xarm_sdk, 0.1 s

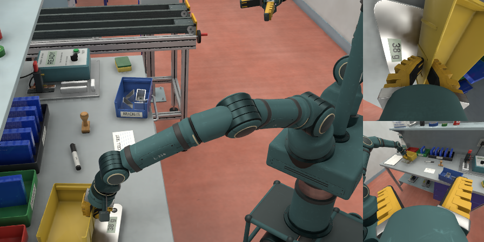R 419 -55 407, 30 91 -30, 95 -29 7, 87. L 423 776 73, 36 13 -92, 73 58 37, 2. Camera -268 1322 982, 48 -66 -57, -80 -59 2
right.set_servo_cartesian([418.7, -54.6, 407.4, 167.4, -72.4, 85.0])
right.set_gripper_position(848)
left.set_servo_cartesian([422.8, 775.8, 72.5, 158.2, 6.5, 126.1])
left.set_gripper_position(20)

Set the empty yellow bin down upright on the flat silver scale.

right.set_servo_cartesian([418.6, -55.4, 407.4, 167.3, -72.4, 85.1])
right.set_gripper_position(849)
left.set_servo_cartesian([422.7, 775.7, 70.3, 158.0, 6.5, 126.0])
left.set_gripper_position(1)
